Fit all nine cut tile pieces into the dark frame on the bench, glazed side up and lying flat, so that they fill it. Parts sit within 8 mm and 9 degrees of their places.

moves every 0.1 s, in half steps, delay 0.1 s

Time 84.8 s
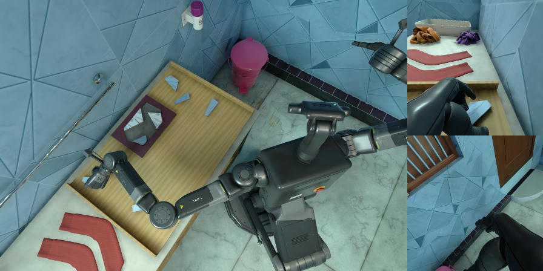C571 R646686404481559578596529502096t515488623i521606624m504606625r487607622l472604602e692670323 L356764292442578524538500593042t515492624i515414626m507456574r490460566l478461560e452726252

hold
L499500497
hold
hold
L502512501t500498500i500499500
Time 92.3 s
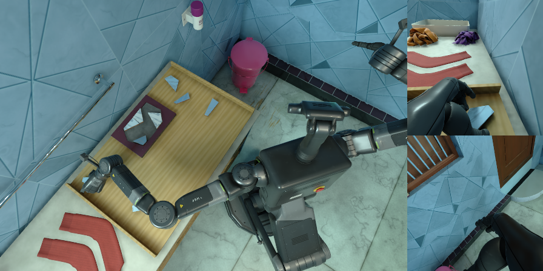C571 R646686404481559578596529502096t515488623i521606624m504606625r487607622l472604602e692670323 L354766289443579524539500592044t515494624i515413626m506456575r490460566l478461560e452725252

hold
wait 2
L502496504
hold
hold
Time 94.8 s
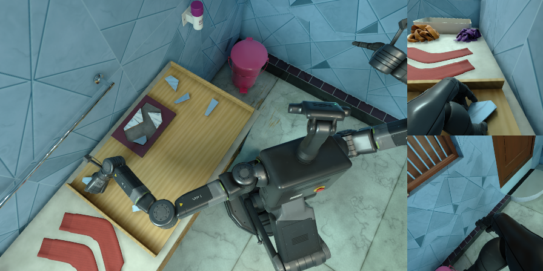C571 R647686404481559578596529502096t515488623i521606624m504606625r487607622l472604602e692670323 L354771289442579523537500593026t515482625i515427626m506456574r490460566l478461560e452725253

L515468520502502504500t501486497i502513496m500500497r500500497l501500497
L530460538504506508500t501491498i501507498m500500497
L547462562506510512500t500496499i500504499m500500497r500500497e506506485
L560470583508514513500t500499500i500502500m500500497r500500497l501499497e505508489
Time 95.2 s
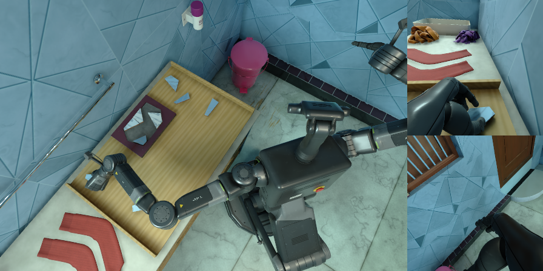C571 R647686404481559578596529501096t515488623i521606624m504606625r487607622l472604602e692670323 L358765295441576526539500592010t516472623i516438623m506456571r490460563l479461557e453725251

L562478589511514512500t499504502i499495502m500500503r500500503l500500503e501500498
L542490558507510507500t499499502i499499502e500498500
Lt499498501
Lt500494500i500504500
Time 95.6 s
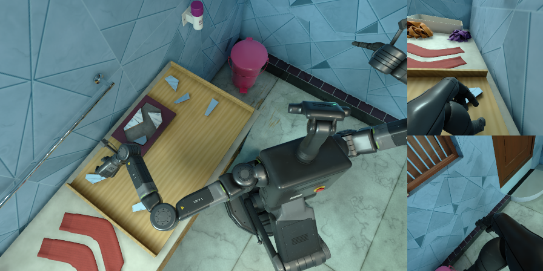C571 R647686404481559578596529501096t515488623i521606624m504606625r487607622l472604602e692670323 L368762309438570534547498588014t515475624i516435625m506457573r490460565l479461559e453725250

Lt500493500i500506500
hold
Lt500495500i501505500
Lt500495500i501506500
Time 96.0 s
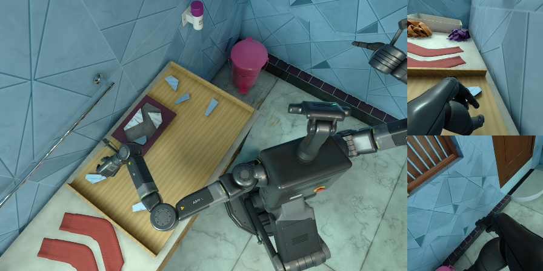C571 R646686404481559578596529502096t515488623i521606624m504606625r487607622l472604602e692669323 L368762309438570535547498588004t515467625i516440626m506456574r490460566l479461560e453725250

Lt500495500i501506500
Lt499495500i500506500
L498496496t500506500i499493500
L492494487497498498500t500513500i499485500
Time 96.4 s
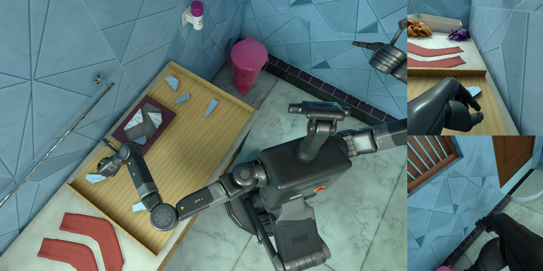C571 R647686404481559578596529502096t515488623i521606624m504606625r487607622l472604602e692670323 L368762309438570535547498588000t515461625i516447626m506456574r490460566l479461560e453725250

L483494471496498495500t500518500i499480500
L474500457494496491500t500519500i499480500
L467506446492494490500t500519499i499481499
L466512447492494490500t500515499i500485499
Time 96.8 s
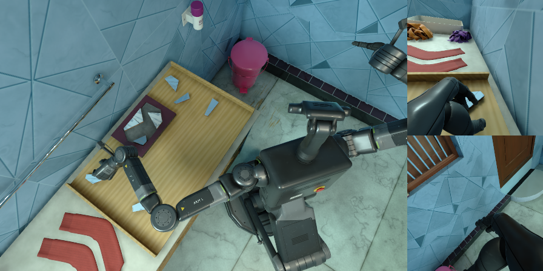C571 R647686404481559578596529502096t515488623i521606624m504606625r487607622l472604602e692670323 L363762302441574531545498589026t515481625i515425626m506456574r490460566l479461560e454725249

L470514455493496493500
L480514466495498494500t500504500
L489510480
L496504492498498499500
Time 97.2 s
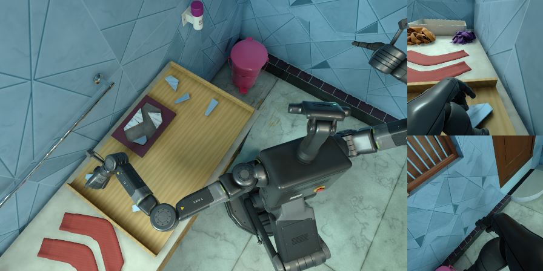C571 R646686404481559578596529502096t515488623i521606624m504606625r487607622l472604602e692670323 L358765293444579527543500590043t515493624i515413625m506456574r490460566l479461560e453725250

hold
hold
hold
L503512499t500494500i500506500
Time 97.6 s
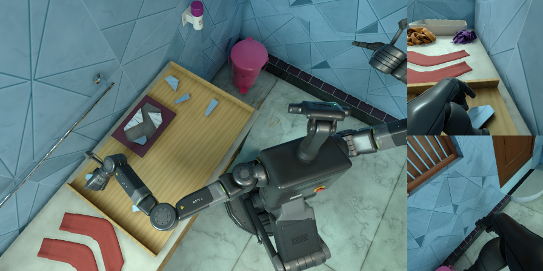C571 R647686404481559578596529502096t515488623i521606624m504606625r487607622l472604602e692670323 L357766293444579526542500591044t515493624i515413625m506456574r490460566l479461560e453725250

L503524499
L503526499i500506500
L502518501t500496500i500505500
L502510501t500497500i500505500
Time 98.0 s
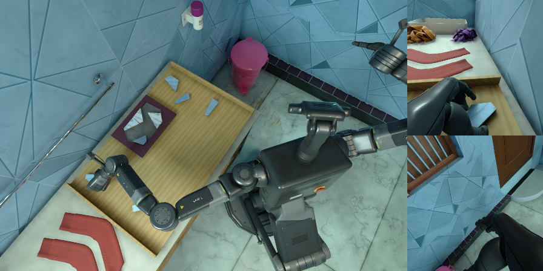C571 R646686404481559578596529502096t515488623i521606624m504606625r487607622l472604602e692670323 L358770292444579526542500591036t515488624i515419625m506456574r490460566l479461560e453725250

Lt500497500i500505500
Lt500496500i500505500
Lt499496500
Lt499496500i499504500
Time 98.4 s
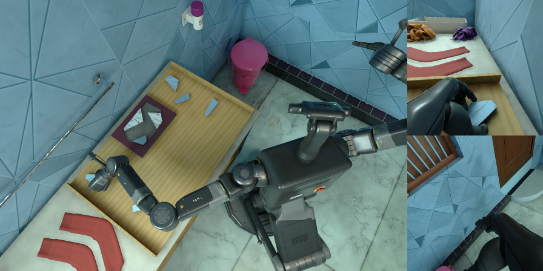C571 R647686404481559578596529502096t515488623i521606624m504606625r487607622l472604602e692670323 L358771292444579526542500591029t516485624i515425625m506456574r490460566l479461560e453725250

Lt499496500i500504500
Lt499495500
Lt499498500i500502500
L501490503t500493499i501507499m500500499r500499499l500500499
L504480505t500487498i501512498m500500497r500500497l501500497
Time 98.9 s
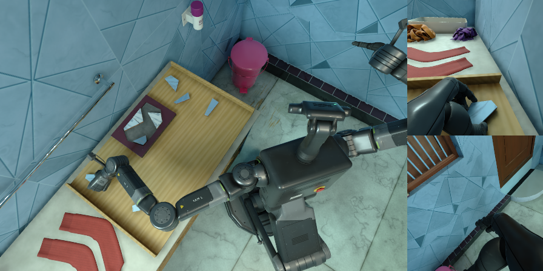C571 R647686404481559578596529502096t515488623i521606624m504606625r487607622l472604602e692669323 L358771292444579526542500591026t516483625i515427625m506456574r490460566l479461560e453725250

L514468519502504504500t500486497i501514497
L528462537504506508500t500490498i501509498m500500497r500500497
L544462560508510510500t500496500i500504500m500500497r500500497l501500497
L557468579508512513500t501495500m500500497
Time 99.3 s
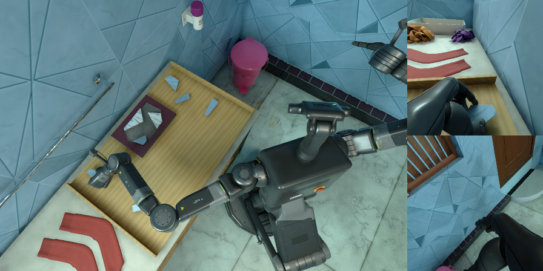C571 R646686404481559578596529502096t515488623i521606624m504606625r487607622l472604602e692670323 L361765297442576529544499590016t515476623i516434624m506456570r490460563l479461557e454725249

L562476589510514514500t500496500i500504500m500500497r500500497
L563484592511514512500t500494499i500507499m500500497r500500497l500500498
L552490575509512508500t499499501i499500501m500500507r499500506l499500505
L528494541t499499501i499500501
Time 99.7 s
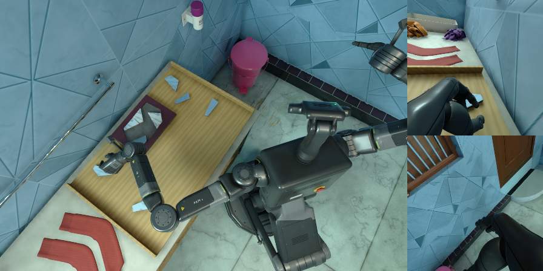C571 R647686404481559578596529501096t515488623i521606624m504606625r487607622l472604602e692670323 L374761317439568541554498584005t515468623i516440624m506457568r491461560l479461555e453725250

Lt500499501i500500501m500500507
Lt500496500i500504500r500499502
L502498501t500496500
Lt500496500i501504500
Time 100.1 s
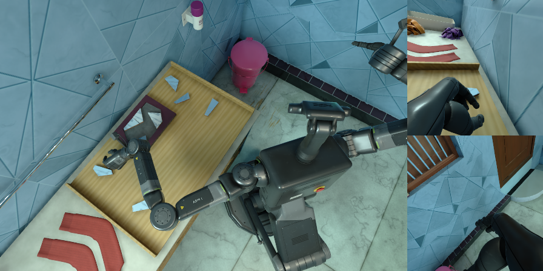C571 R646686404481559578596529502096t515488623i521606624m504606625r487607622l472604602e692669323 L375761318439568541554497584003t515467624i516441625m506457574r490460566l478461560e453725250

Lt500496500i501504500
Lt500496500i501504500
Lt500496500i500504500
Lt499500500i500501500
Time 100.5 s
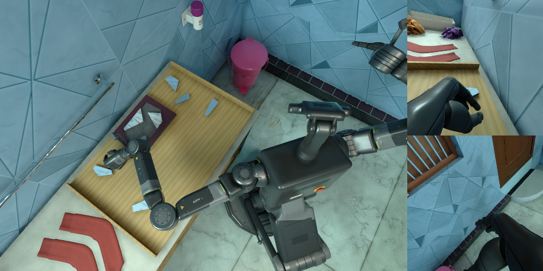C571 R646686404481559578596529502096t515488623i521606624m504606625r487607622l472604602e692669323 L375761318439568541554497584000t515462624i517445625m506457574r490460566l478461560e453725250

L496494492498502499500t500508500i499490500
L489492480497504498500t500514500i499484500
L479496464495506494500t500518500i498480500
L471504451490510490500t500519500i499481500
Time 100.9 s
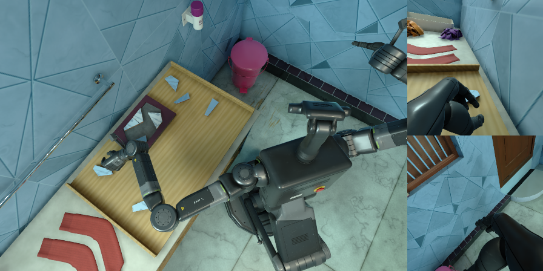C571 R646686404481559578596529502096t515488623i521606624m504606625r487607622l472604602e692670323 L374760316441569541556498583010t515471624i516435625m506457574r490460566l478461560e454724249

L464512443488512489500t500519500i500482500
L464516443488514489500t500514500i500487500
L470518452490510490500
L478516465493508493500
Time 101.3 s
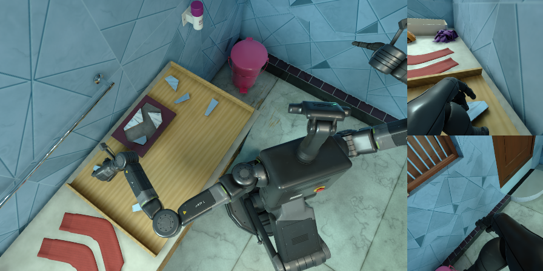C571 R646686404481559578596529502096t515488623i521606624m504606625r487607622l472604602e692670323 L366763304450577540562500578041t515491624i515415626m506457574r490460566l478461560e456723245

L490512483
L497504493
hold
hold
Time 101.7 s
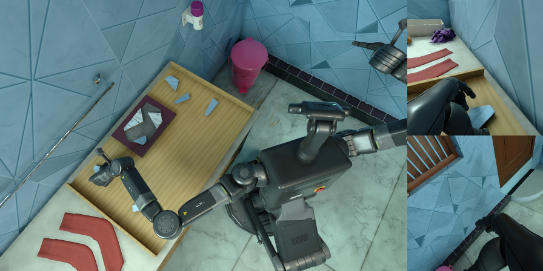C571 R647686404481559578596529502096t515488623i521606624m504606625r487607622l472604602e692670323 L364766301453579540564500576043t515493624i515413625m506457574r490460566l478461560e457723244

L503512502t500495500i500503500
L502524504497500501500t500494500i500505500
L501526503t500494500
L501518503t500496500i500505500
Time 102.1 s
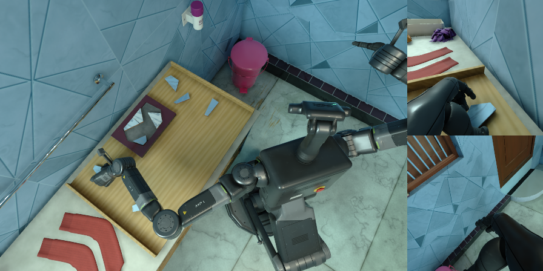C571 R647686404481559578596529502096t515488623i521606624m504606625r487607622l472604602e692670323 L364769301453579539565501576037t515489624i515417625m506457574r490460566l478461560e457723244

L502510501t500497500i500505500
Lt500497500i500505500
L502500501t500497500i500505500
Lt499496500i500505500
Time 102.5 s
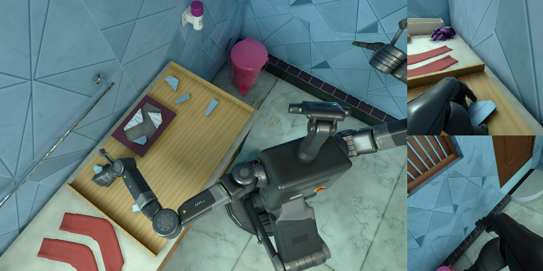C571 R647686404481559578596529502096t515488623i521606624m504606625r487607622l472604602e692670323 L364771301453579539564501576031t516485624i515423626m506457574r490460566l478461560e456723245

Lt499496500i500505500
Lt499496500i500505500
Lt499495500i500506500
Li500501500
Lt499496499i500504499
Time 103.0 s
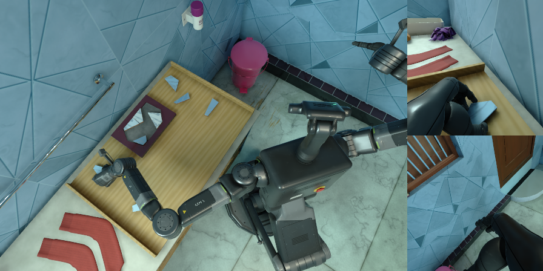C571 R647686404481559578596529502096t515488623i521606624m504606625r487607622l472604602e692669323 L364771301453579539564501576026t516482625i515427626m506457574r490460566l478461560e456723245

L502498501t500491499i501510498m500500498r500500498l501500498
L502490501t500486497i502515496m500500497r500500497
L504480505502500501500t500486497i502515496m500500497l501500497
L514466519503500502500t500489498i501511498m500500497r500500497
L527460535507502505500t500493499i500506499m500500497r500500497l501500497
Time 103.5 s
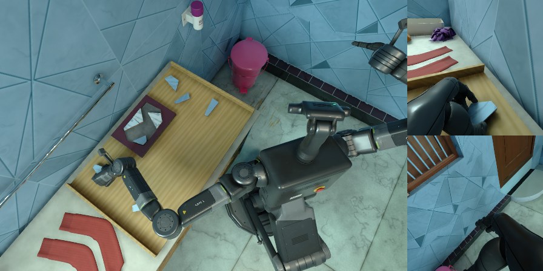C571 R646686404481559578596529502096t515488623i521606624m504606625r487607622l472604602e692670323 L365768302452578540564500577024t515482624i516430625m506457571r490460563l479461557e457723244

L543460561509504508500t501492499i500507499m500500497
L555468579512506511500t501491499i500509498m500500497r500500497l500500498
L561476591512508511500t502489499i501511498m500500497l500500498
L563482595513508509500t502488498i502512497m500500497r500499497l500500498
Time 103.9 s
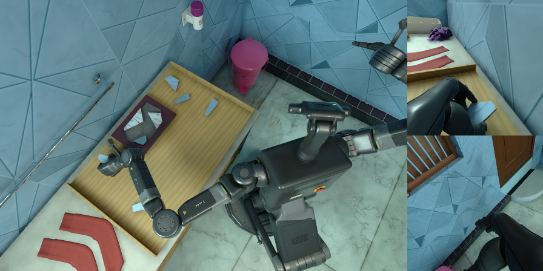C571 R647686404481559578596529501096t515488623i521606624m504606625r487607622l472604602e692670323 L375762317449572547567499574024t515482624i515429625m507456567r490460560l479461554e456723245

L565486596511508505500t502486498i502514497m500500497l500499498
L563490592509506504500t501485497i502515496m500500497r500499498
L563492595506506502500i502514497m500499498r500499498l500499499
L565492596504508501500l500499499
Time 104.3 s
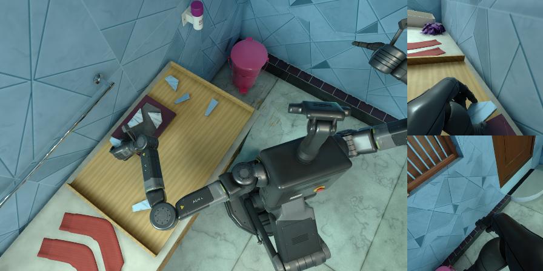C571 R646686404481559578596529502096t515488623i521606624m504606625r487607622l472604602e692669323 L388760336449567554571496571024t516481624i515429625m507456564r490459557l479460552e452724254

L563492595501508498500m500499499r499499499
L563494595499508494500
L562498597496508492500
L562498594494508491500i501515497r500498499l500499499
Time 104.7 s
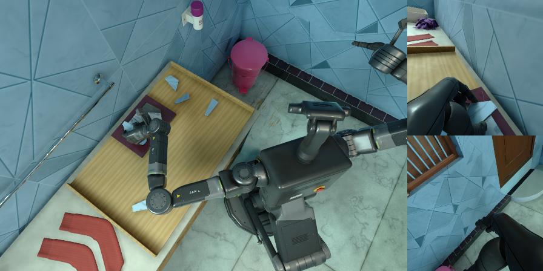C571 R646686404481559578596529501096t515488623i521606624m504606625r487607622l472604602e692669323 L401759356454569557574494567024t516481624i516429625m507455563r490458557l478459551e447728268

L562502594492508487500e486506595
L560502593490508486500
L556504585491508489500
L549510573491508489500
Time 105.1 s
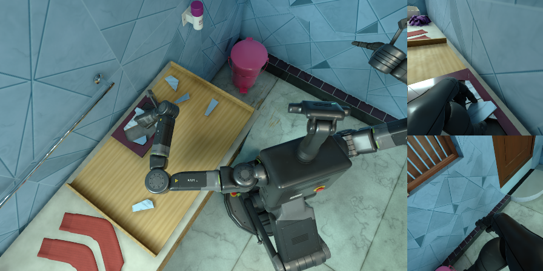C571 R646686405481559578596529501096t515488623i521606624m504606625r487607622l472604602e692670323 L412760373463575555577492563024t516481624i515429626m507455563r490457556l478458551e445728283

L534514553493506493500
L522514532496504495500
L511510515
L505502503
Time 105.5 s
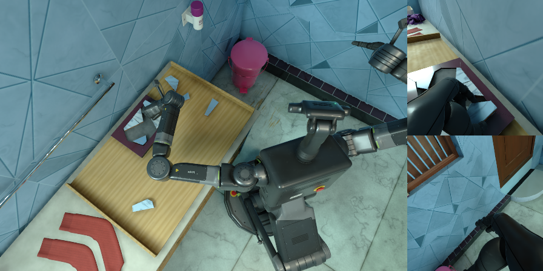C571 R647686405481559578596529501096t515488623i521606624m504606625r487607622l472604602e692670323 L418764383469579552579491561024t516481624i515429626m507455563r490457556l478458551e446730296

L503498499500500500500
hold
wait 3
L501496496
hold
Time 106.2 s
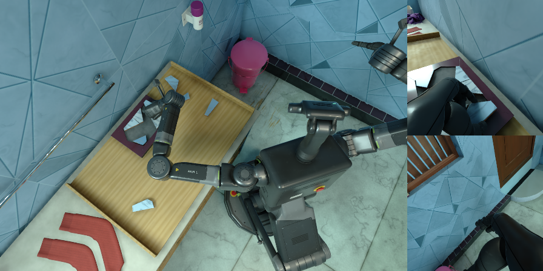C571 R647686405481559578596529501096t515488623i521606624m504606625r487607622l472604602e692670323 L419764383469579552579491561024t516481624i515429626m507455563r490457556l478458551e446730296

hold
hold
L499498497499498497500
L499498494501498496500
L499500494501498496500
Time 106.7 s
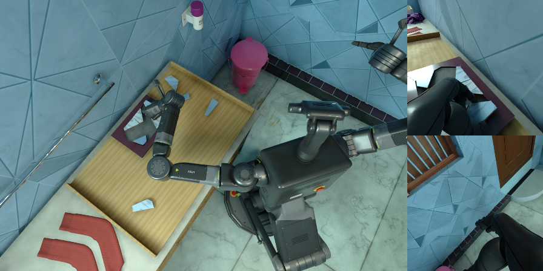C571 R647686405481559578596529501096t515488623i521606624m504606625r487607622l472604602e692670323 L418764382469580552578490562024t516481624i515429626m507455563r490457556l478458551e446730296

L498502496
L498506496
L498506499
L499506497
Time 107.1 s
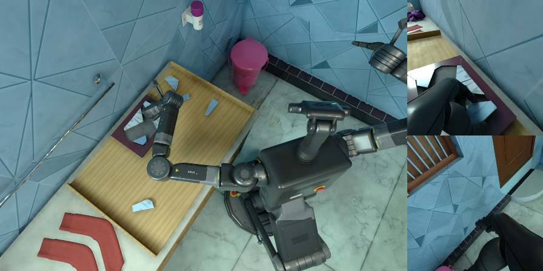C571 R647686405481559578596529501096t515488623i521606624m504606625r487607622l472604602e692670323 L418765382470580552578489562024t516481624i515429626m507455563r490457556l478458551e445730295

L498506499
L499504497
hold
hold
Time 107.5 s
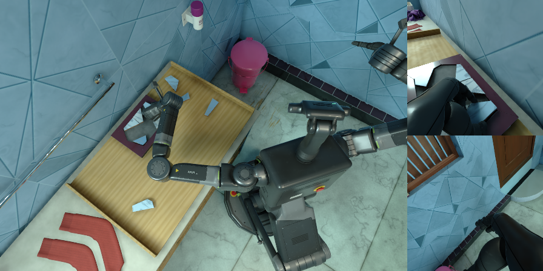C571 R647686405481559578596529501096t515488623i521606624m504606625r487607622l472604602e692670323 L417767382470580552578489562024t516481624i515429626m507455563r490457556l478458551e445731295

L501498498499500497500t501489498i501512497
Lt500496499i500504499
Lt500501500i500499500
L503496499502500501500t500501500i500498500
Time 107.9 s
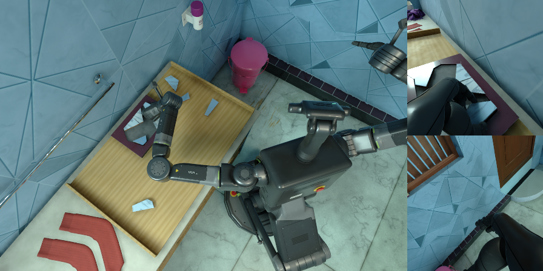C571 R647686405481559578596529501096t515488623i521606624m504606625r487607622l472604602e692670323 L417767381471580552578488562025t515482624i515429625m507455563r490457556l478458551e445731295

L501490498t500501500i500497500
L502482501t500502500i500497500m500500501
L511470512502500504500t500503500i500494500m500501505r500502504l501502504
L523464530503500507500t500501500m500502507r500501503l500501503
